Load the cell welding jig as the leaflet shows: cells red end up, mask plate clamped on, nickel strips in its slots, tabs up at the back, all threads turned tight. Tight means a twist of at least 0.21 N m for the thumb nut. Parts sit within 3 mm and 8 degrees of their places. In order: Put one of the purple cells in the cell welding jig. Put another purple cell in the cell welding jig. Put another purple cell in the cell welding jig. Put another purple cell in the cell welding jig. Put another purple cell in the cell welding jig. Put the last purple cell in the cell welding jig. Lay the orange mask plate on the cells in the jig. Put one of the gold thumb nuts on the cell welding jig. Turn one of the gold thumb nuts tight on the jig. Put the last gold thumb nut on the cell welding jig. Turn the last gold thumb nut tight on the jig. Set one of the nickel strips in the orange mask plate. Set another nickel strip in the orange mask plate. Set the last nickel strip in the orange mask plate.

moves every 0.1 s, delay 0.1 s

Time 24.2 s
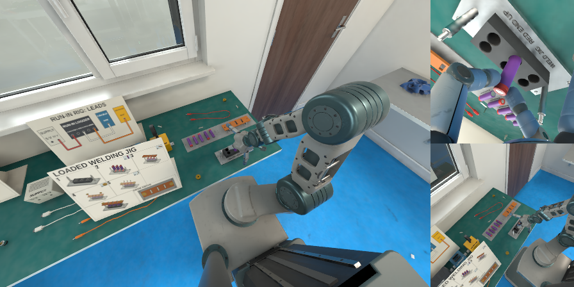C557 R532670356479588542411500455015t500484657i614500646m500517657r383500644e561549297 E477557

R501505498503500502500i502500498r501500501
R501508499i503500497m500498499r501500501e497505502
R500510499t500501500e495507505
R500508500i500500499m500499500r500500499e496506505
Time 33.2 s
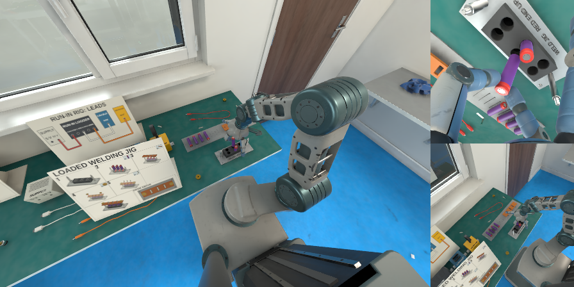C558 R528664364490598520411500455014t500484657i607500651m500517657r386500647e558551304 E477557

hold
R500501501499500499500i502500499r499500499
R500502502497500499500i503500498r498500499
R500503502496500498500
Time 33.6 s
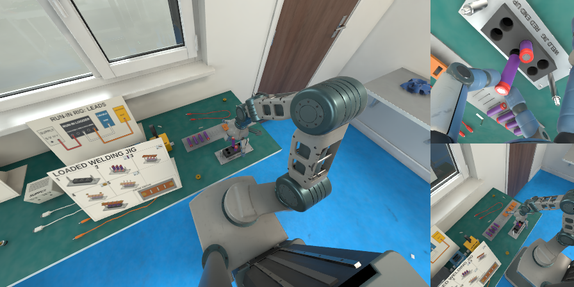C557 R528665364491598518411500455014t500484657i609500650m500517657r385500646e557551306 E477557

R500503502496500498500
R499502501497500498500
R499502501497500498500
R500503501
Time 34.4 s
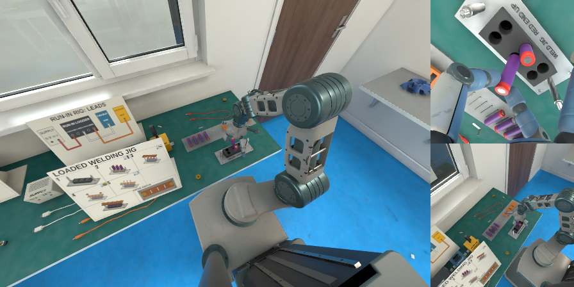C557 R528667365494599512411500455014t500484657i611500648m500517657r384500645e555553311 E477557

R500502500501500501500
R501502498503500502500
R502502496505500503500
R503501494508500504500
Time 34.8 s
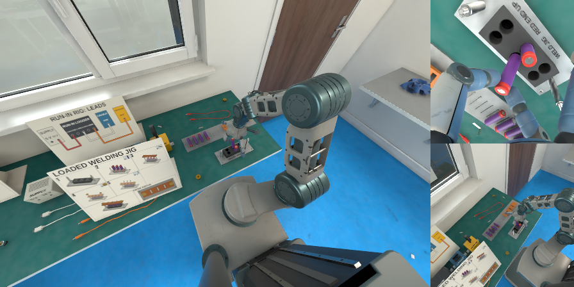C558 R528668365492599515411500455014t500484657i611500648m500517657r384500645e556553309 E477557

R503501493511500505500
R503501493512500506500
R504502493510500506500
R503501496506500504500
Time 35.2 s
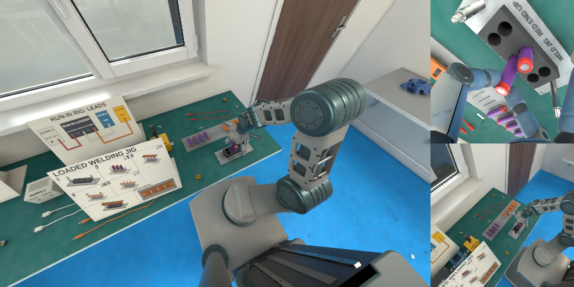C557 R529669363485594530411500455014t500484657i611500648m500517657r384500645e559551302 E477557

hold
hold
R500501499501501500500
R500501498502501501500t500502499i502500499m500497499r499500499
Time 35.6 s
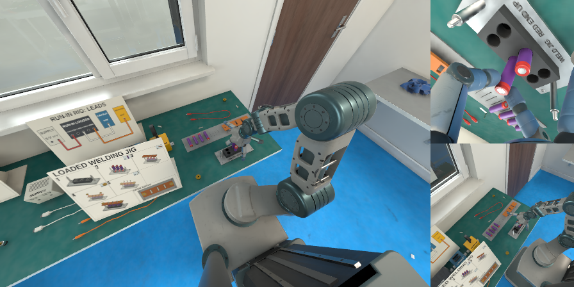C558 R529669362483593533411500455014t500484657i611500648m500517657r384500645e559551301 E477557

R500501498502500501500i503500498r498500498
R501501499502500501500i504500498
R501502499503500501500i503500498r498500498
R501502498503500501500i503500498m500497499r498500498
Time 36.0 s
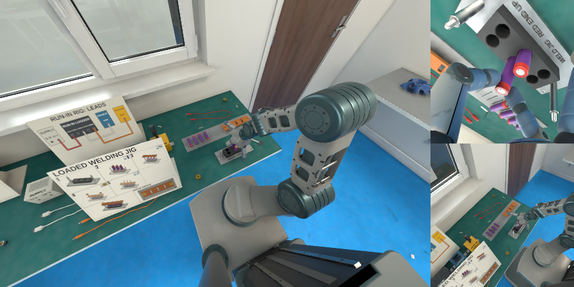C558 R529669361482591536410500455014t500484657i614500646m500517658r382500644e559551300 E477557

R501501498503500501500i503500497
R501501498502500502500t500501500i505500496
R501502498502500502500r499500499
R501504499502500501500
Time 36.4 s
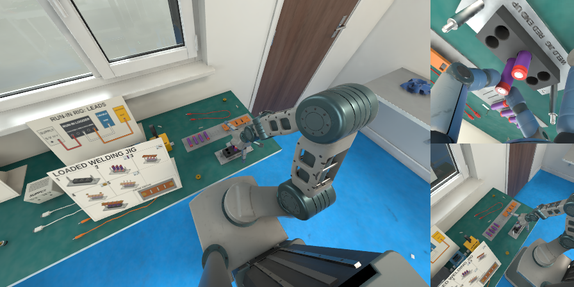C557 R530670361480589540411500455015t500483658i619500643m500517658r381500642e559551299 E477557

R500507499e497504502
R500510500m500498499e496506505
R500507500t500501500m500499500
Rt500499500i499500500m500501500
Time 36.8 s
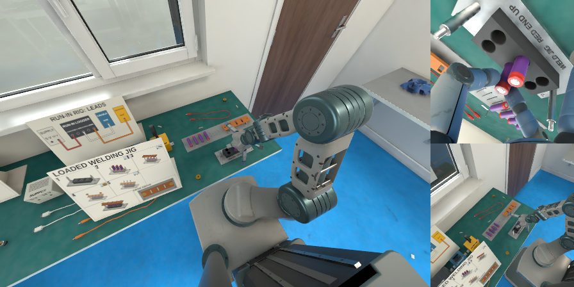C557 R530673361479589541411500455015t500483658i620500642m500517658r380500642e558553301 E477557

Rt500497500m500503500
Rt500496500m500504500
Ri501500500m500503500
Ri503500498m500501500r498500499
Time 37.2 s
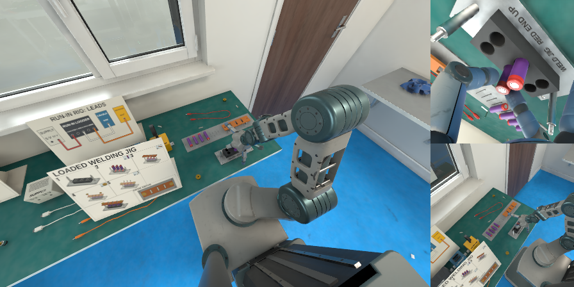C557 R530673361479589541411500455021t500480658i619500642m500520658r380500642e558553301 E477557

Rt500500499r497500497
R500498500i503500497
R500489500
R499480500500502500500r498500498
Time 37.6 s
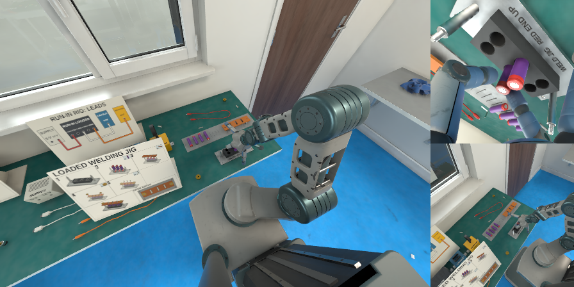C558 R530673360479589541411500455022t500479657i623500640m500521658r378500640e559552300 E477557

R492481504498515499500i501500499
R484487508495529499500
R478493512494539499500
R477498513494544499500e468505529
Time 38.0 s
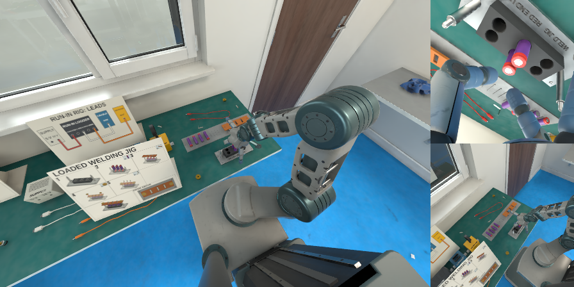C557 R526666363492591541402499482022t500479657i624500639m500521658r376500638e554551298 E477557

R477500514493547500500e466505541
R476500516493547501500e466509540
R477500514494547502500
R478500513494546503500
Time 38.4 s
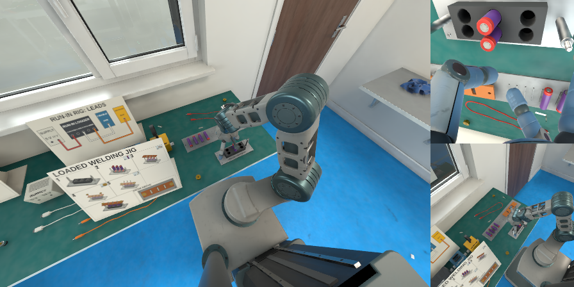C558 R517666368515595529412499548022t500479657i624500638m500521658r376500638e540555314 E477557

R478500515495546505500
R479500515496546506500
R480500514497546506500
R481500514498545507500e493516523
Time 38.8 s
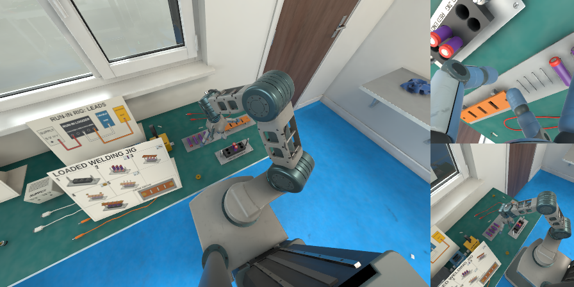C557 R508665374521597508464500593022t500479657i624500638m500521658r376500638e533561326 E477557

R481501514500545507500e497516518
R482503514501546507500e500516516
R481508514502546508500
R482513513503546508500
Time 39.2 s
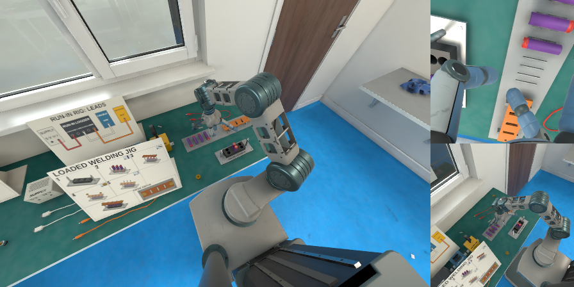C557 R500666379513599496530499595022t500479657i624500638m500521658r376500638e531568334 E477557

R482517512504546507500
R481519511505544506500
R484517510505537505500
R488513507504527504500
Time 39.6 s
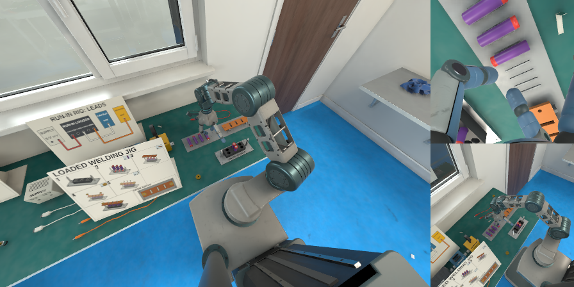C558 R492674384503600497582499557022t500479657i624500638m500521658r376500638e530573338 E477557

R494507503503514502500
R498502501
hold
R500500500500500501500
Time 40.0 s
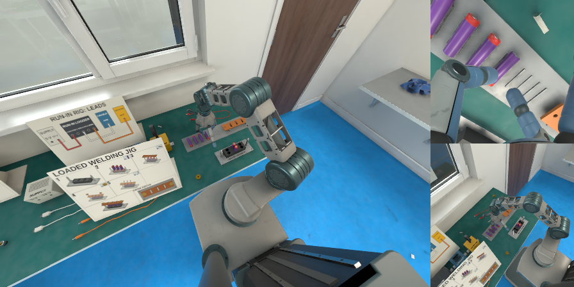C557 R489676386500600500592499540022t500479657i624500638m500521658r376500638e529573339 E477557

hold
hold
R499508500500498500500e499507500
R499516499500496500500
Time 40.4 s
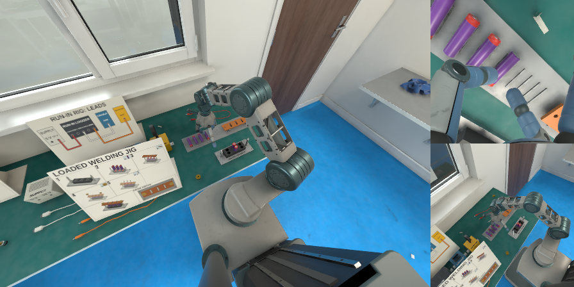C557 R489676386500600500591500540022t500479657i624500638m500521658r376500638e529574339 E477557

R500518499500496500500
R499515500500497500500
R500513500
R500511500
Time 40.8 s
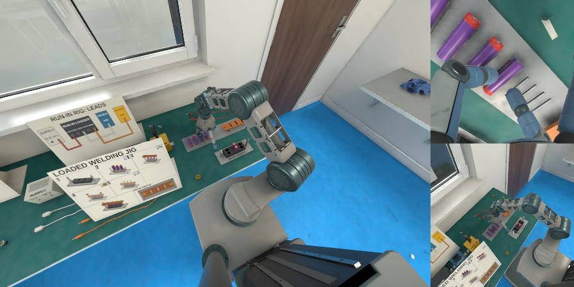C557 R489684386500600500589500545022t500479657i624500638m500521658r376500638e527578340 E477557

R501507499
hold
hold
Rt500504501m500494500
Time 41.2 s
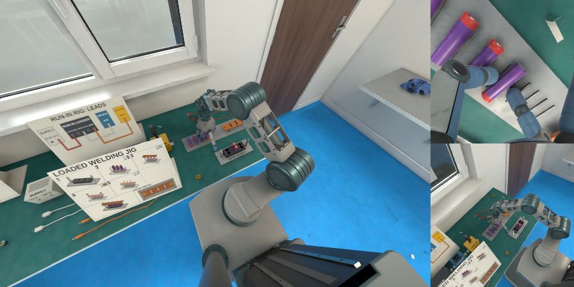C557 R489686385500600500589500545022t500480657i624500638m500521658r376500638e527579341 E477557

hold
Rt500505500m500494499
Rt500502499m500498499
Rt500504498i499500501m500494497r502500502
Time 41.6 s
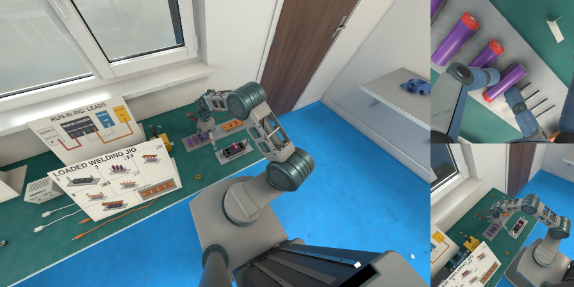C557 R489686385500600500589500545015t500483658i624500638m500517658r376500638e527579341 E477557

Ri497500503r504500503
Ri495500504m500493497r505500504
Ri495500504r505500504
Ri496500503r507500505
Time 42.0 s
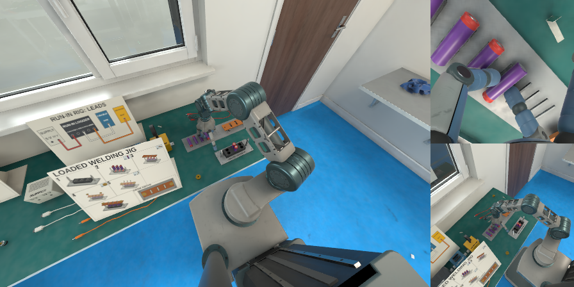C557 R489686385500600500589500545014t500483658i620500642m500516658r380500642e527579341 E477557

Ri494500505
Ri494500505r505500504
R500499501
R500491501i501500499r502500502
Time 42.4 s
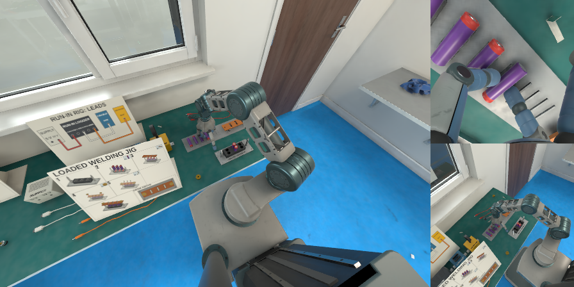C557 R489686385500600500589500545014t500483658i614500647m500516658r386500646e527579341 E477557

R500483501500498500500i504500497r502500501
R501483502500487500500
R503489504500475500500i500500499
R505495508500464500500i500500499e503501503
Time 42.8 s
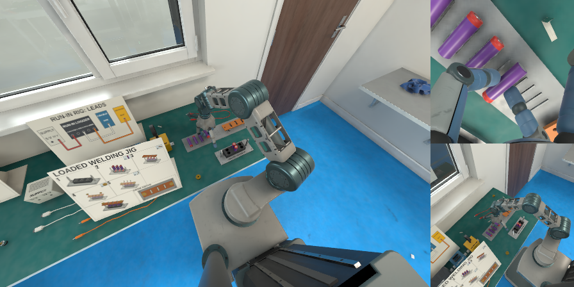C557 R489680386500600500583500556014t500483658i617500645m500516658r389500648e529575340 E477557

R506499509500458500500i499500501e504503503
R506500509500455500500i496500503e502502506
R506500509500454500500e502501506
R506500509500454499500i498500501e501502505
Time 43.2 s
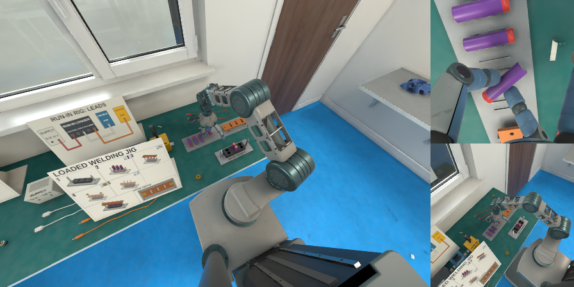C558 R492680390499600500534500594014t500483658i614500647m500516658r389500648e530576342 E477557

R506500509501454500500i498500501e501503506
R506500510500454500500e503503504
R506500510500454500500
R506500510500454500500
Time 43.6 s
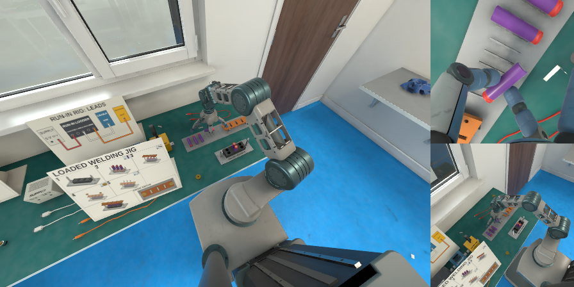C557 R495680394500600500467500594014t500483658i611500648m500516658r389500648e531578344 E477557

R506501509500454500500
R507500509501454500500
R506500509501454500500e503503504
R505500509500454499500e502506504
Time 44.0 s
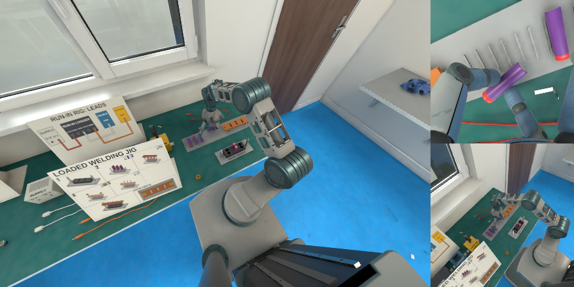C557 R497680398499600500415499552014t500483658i611500648m500516658r389500648e532578346 E477557

R506500509500454499500
R506500510500454500500
R506500509500456500500
R505500507501464500500
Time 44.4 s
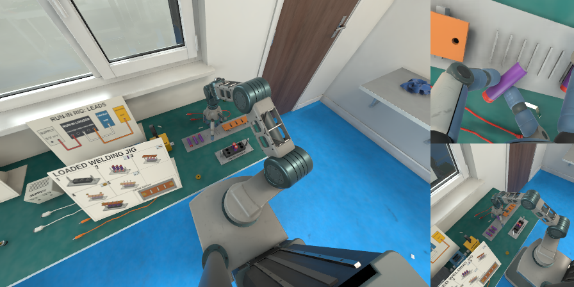C557 R500680402500600499401500487014t500483658i611500648m500516658r389500648e533579349 E477557

R504500505501474500500
R502500503500486500500
hold
hold
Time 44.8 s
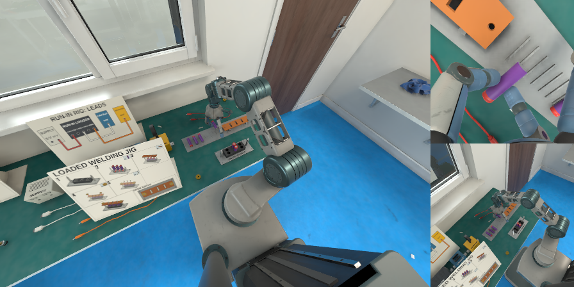C558 R501680404500600500410500455014t500483658i611500648m500516658r389500648e533579350 E477557

hold
R500507500i501500500m500495498r499500500e500506500
R500514500t500503499i502500499r498500499e499510502
R500515500i503500498m500496498r498500498
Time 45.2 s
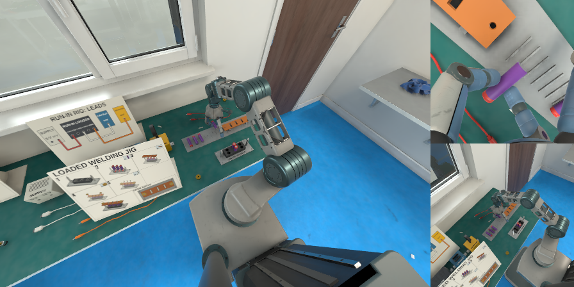C557 R501682404500600499410500456014t500483658i612500648m500517658r388500648e533581350 E477557

R500511500501499500500t500502499m500497498r498500499
Rt500501500i499500500m500499500r500500501
R500502500500500500500t500499500i498500501m500501500
R500500500t500497500m500503500r502500501
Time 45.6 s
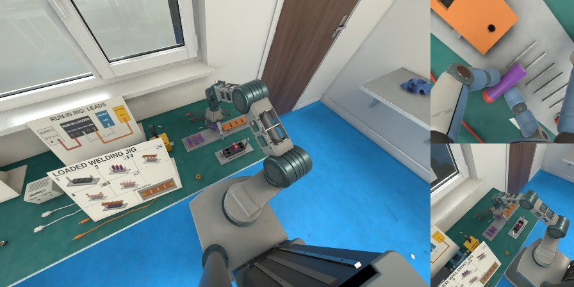C557 R501686404500600500411500455015t500483658i613500647m500517658r386500647e532583351 E477557

Rt500496500m500504500
Rm500503500
Rt500499500i505500497r495500496
Ri507500495r492500494
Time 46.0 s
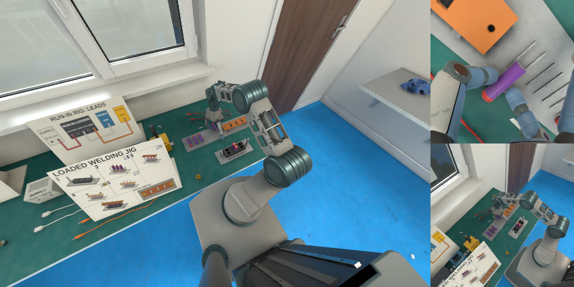C557 R501686404500600500411500455022t500479658i612500647m500521658r388500648e532583351 E477557

R499500501i509500493m500500499r491500493
R496500507502500501500i507500494r493500494
R494500513504500502500r495500496
R495502512i503500497
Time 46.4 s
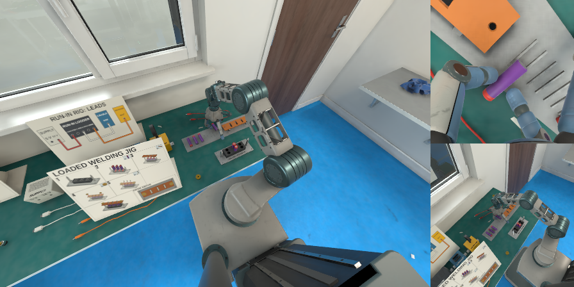C557 R500686406499600502411500455022t500479658i621500640m500521657r378500640e532583352 E477557

R497504507502500501500
R498504503
hold
hold
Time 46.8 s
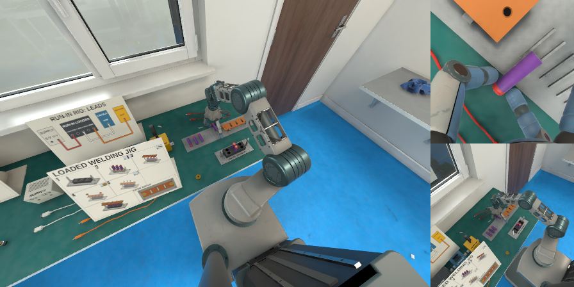C557 R499687409498600504411500455022t500480658i623500638m500521657r376500638e531584353 E477557

Rt500506499m500496500
hold
Rt500506500m500495500
Rt500501500m500499500
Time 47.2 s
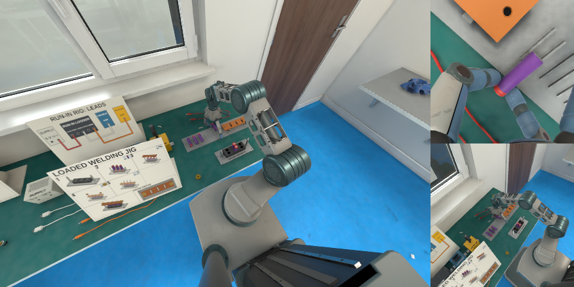C557 R499687409498600504411500455015t500484658i624500638m500519658r376500638e531584353 E477557

R500499500i498500502m500498499r501500501
R500494498t500500499i497500503
R501488497499500499500i497500503r502500502
R503484495498500499500i497500502
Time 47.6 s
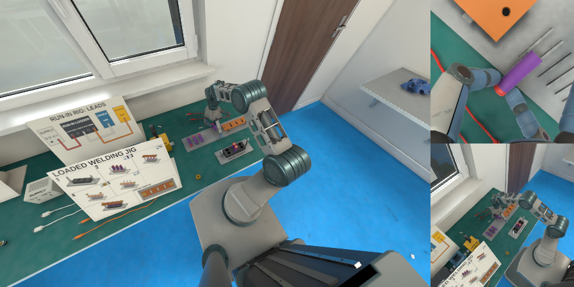C557 R499684408498600504411500455016t500483658i621500641m500518658r377500639e532583352 E477557

R503485494
R504485492498500499500
R505487490
R505489490498500499500
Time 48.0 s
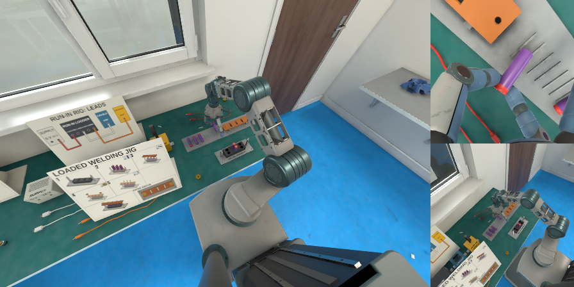C558 R501678405499600502411500455016t500483658i619500642m500518658r378500640e533578349 E477557

R506491490
R503495493
R501498497
R500500500
